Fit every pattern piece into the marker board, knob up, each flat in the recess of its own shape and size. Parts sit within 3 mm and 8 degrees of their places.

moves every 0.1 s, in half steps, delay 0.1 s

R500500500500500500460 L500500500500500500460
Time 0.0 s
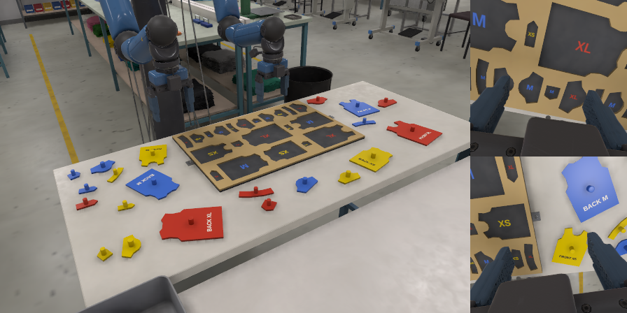C532 R451610486500600500416500446094e410577550 L527626548500600500416500446094e491582618

R495502497500500500460 L506498506500500500460
R484506492500500500460 L514498516500500500460
R467514481 L526498533
R448520469500500500460 L541496550
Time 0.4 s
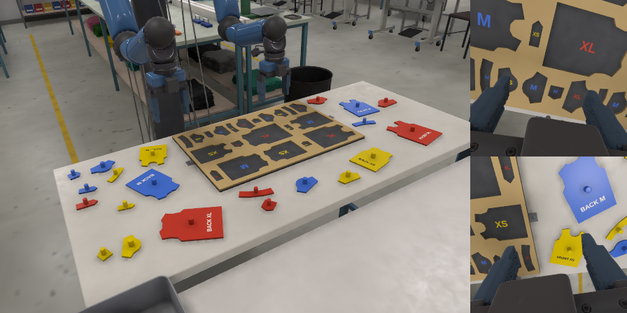C532 R448612484500600500416500446066e409577550 L530626552500600500416500446080e492583620

R434524462500500500464 L553496562500500500460
R424524459 L560496569500500500464
R420524454 L563496576
R420520451 L565494577
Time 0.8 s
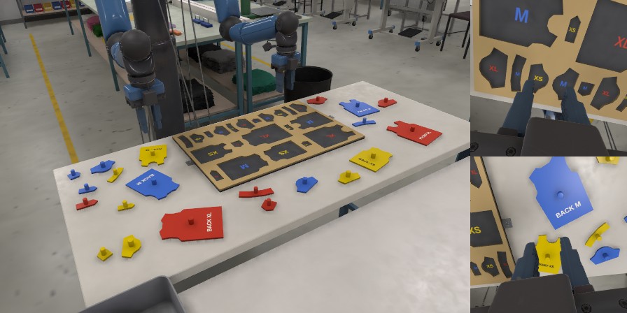C532 R431617475500600500416500446030e403577547 L543625567499600500416499446030e493584627

R419516453 L566494575
R419514453 L564496574
R419512453 L566496575
R419510453 L566494575
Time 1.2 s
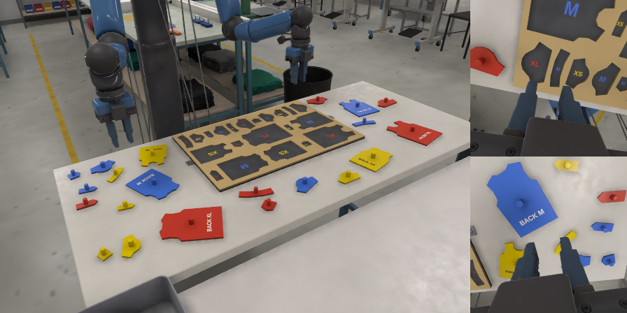C532 R413621464500600500416501446030e397575541 L557624584499600500416499446030e495584630

R418506450 L566494575
R417504452 L564494574
R422502455 L561494572
R429500459 L557496567
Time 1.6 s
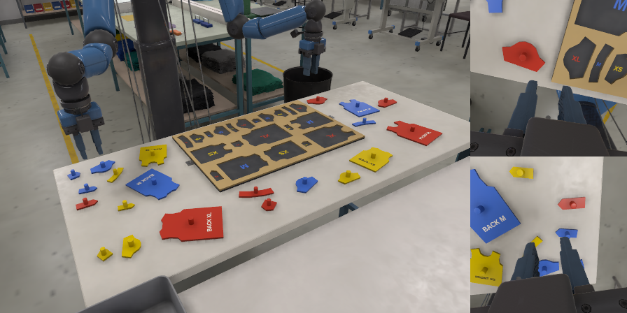C532 R395622453500600500416501446030e391570533 L571623600499600499416499446030e501583633

R443500466 L545498552
R462500478 L531496534
R480498490 L515498517
R493498496
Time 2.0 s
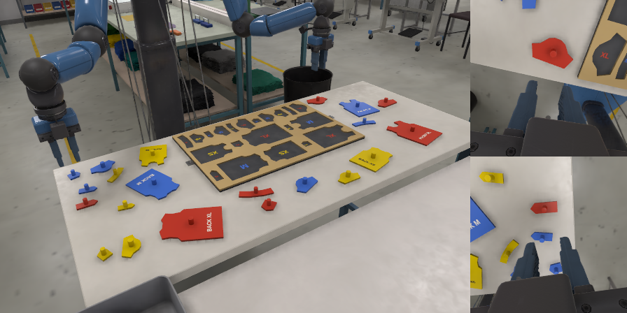C532 R386622448500600500416500446030e387567528 L579623608499600500416499446030e505582634

hold
hold
R500502500 L500500500
R500510500e500510500 L500510500e500510500
R500524500e500526500 L500524500e500526500
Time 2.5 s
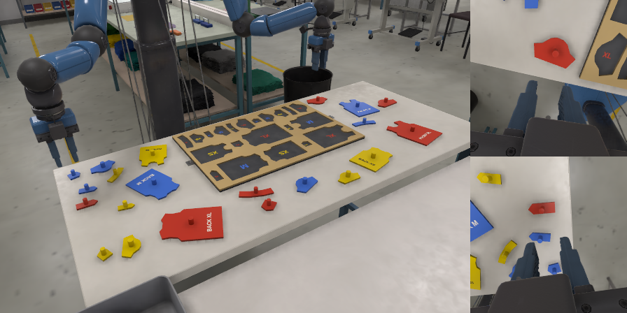C532 R386623448500600500416500446030e387567528 L579623608500600500416500446030e505583634

R501540503e500538500 L500538500e500538500
R502550501e500542500 L500550500e497542501
R500550500e500542500 L500550500e497542501
R500542500e500542500 L500544500e499542502
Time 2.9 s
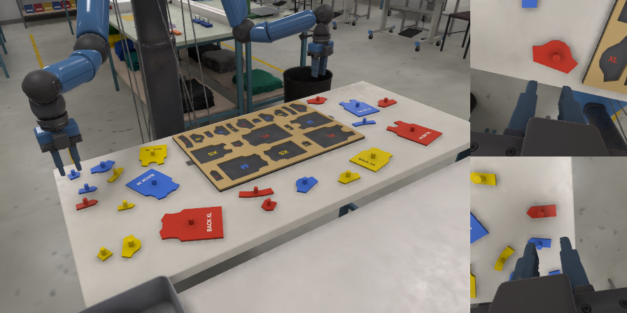C532 R386632448500600500416500446030e387576528 L579633608500600500416500446030e505592634

R500536500e500540500 L500538500e500540500
R500538500e500540500 L499536502e500540500
R500536500e500540500 L499534502e500540500
R500524500e500540500 L500526500e503540499
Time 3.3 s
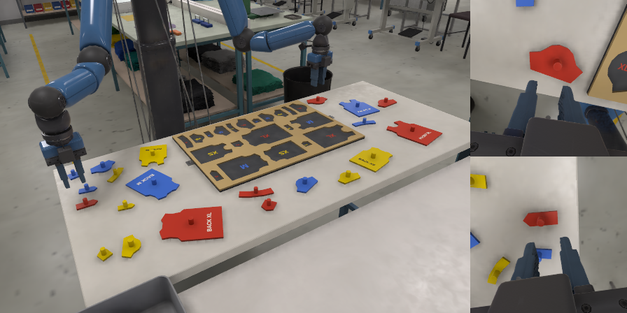C532 R386641448500600500416500446030e387585528 L579642608500600500416500446030e505601634

R500508500
hold
hold
R499502502
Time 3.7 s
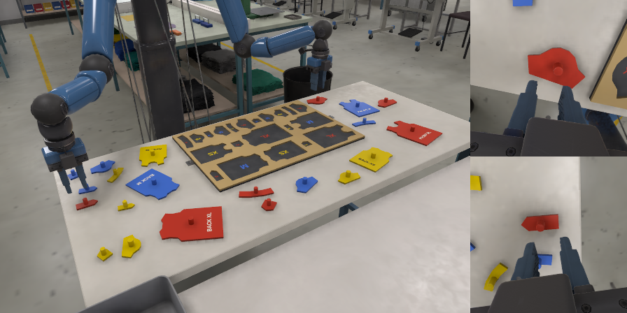C532 R386643448500600500416500446030e387588528 L579644608500600500416500446030e505603634

hold
R501500498 L499500497
R510500492 L500500488500498500500
R520504484 L502502478
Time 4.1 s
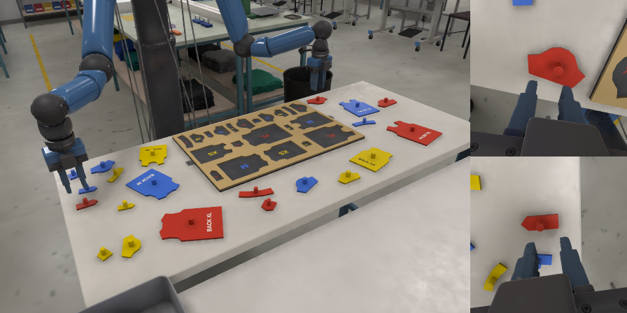C532 R386643448500600500416500446030e388587527 L579644608500600500416500446030e505603633

R524516482 L505516474500498500500
R522524483 L502526478
R514518493 L500518488500498500500
R504504498
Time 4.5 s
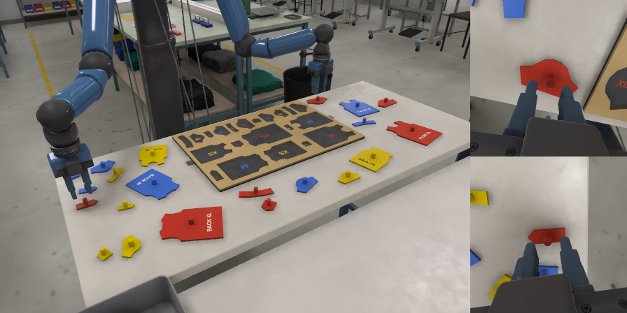C532 R391647444500600500416500446030e390584524 L579647603500600500417500445030e506603632

hold
hold
L500500500
hold
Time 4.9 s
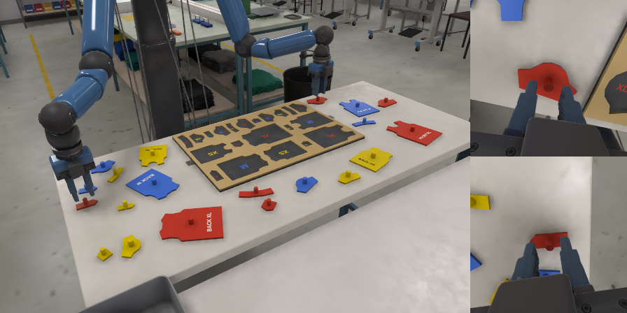C532 R391647444500600500416500446030e390584524 L579647603500600500417500444030e506603632

R500508500 L498508499
R500518500 L498518499
R500524500 L500524500
R499526502 L499526502
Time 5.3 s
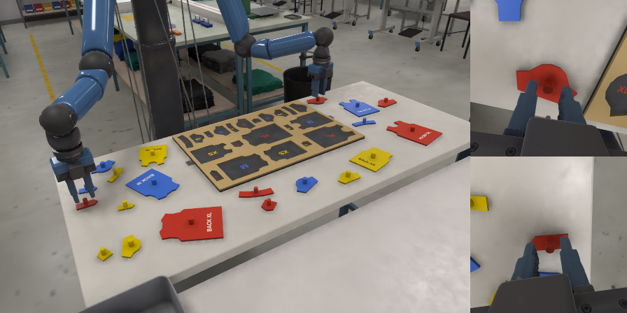C532 R391650444500600500416500446030e390584523 L579650602500600500417500444030e506603632

R499520502 L499522502
R500512500 L500514500
R500506500
L500500500
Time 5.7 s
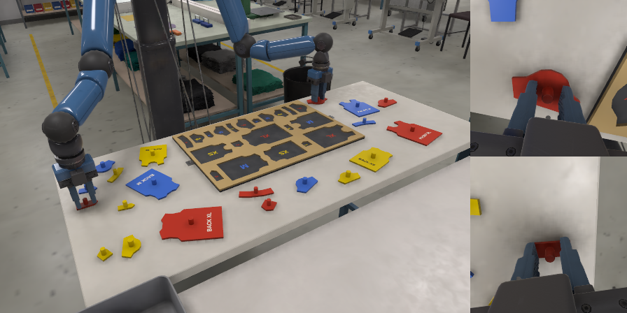C532 R391654444500600500416500446030e390584523 L579654603500600500417500444030e505603632

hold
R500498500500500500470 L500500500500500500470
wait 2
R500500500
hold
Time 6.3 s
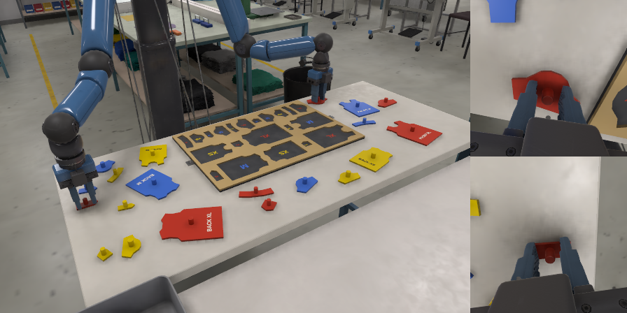C532 R391654444500600500416500446016e390584523 L579654603500600500417500444023e505603632

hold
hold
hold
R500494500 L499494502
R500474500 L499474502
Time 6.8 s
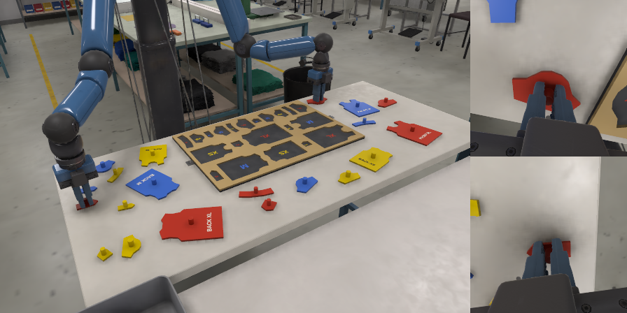C532 R391654444500600500416500446011e390584523 L579654603500600500417500444013e505603632

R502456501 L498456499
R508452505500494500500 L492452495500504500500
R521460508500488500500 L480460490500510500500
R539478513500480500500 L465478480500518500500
